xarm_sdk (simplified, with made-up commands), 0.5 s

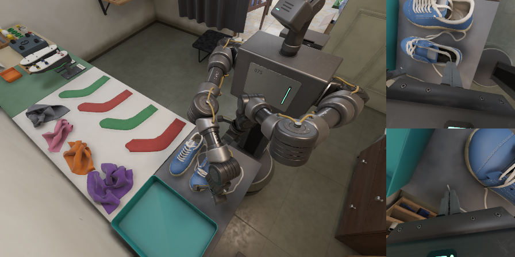R 561 64 60, -3 3 -100, -58 -81 -1, 1. L 360 -48 140, 27 -24 -93, -96 -8 -26, 0. Base. Camera 767 147 920, -41 -39 -83, -65 76 -4
right.set_servo_cartesian([560.6, 64.4, 60.2, -179.6, 2.3, -35.5])
right.set_gripper_position(10)
left.set_servo_cartesian([359.8, -48.3, 140.1, -164.4, -14.4, -89.5])
left.set_gripper_position(0)
base.move(0.0, 0.0, 0.0)

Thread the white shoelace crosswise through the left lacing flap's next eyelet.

right.set_servo_cartesian([537.0, 40.1, 148.5, -181.5, 21.3, -60.7])
right.set_gripper_position(0)
left.set_servo_cartesian([359.8, -48.7, 140.0, -164.5, -14.4, -89.5])
left.set_gripper_position(1)
